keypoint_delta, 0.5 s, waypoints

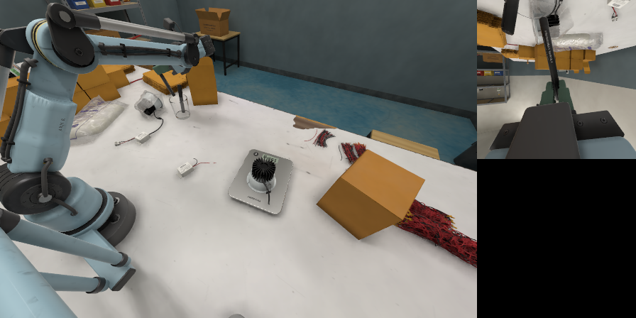R -295 231 641, -90 38 22, -16 18 -97, 12. Camera 463, 0 76 65, 100 0 0

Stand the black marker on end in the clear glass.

R502509513498500491501496514
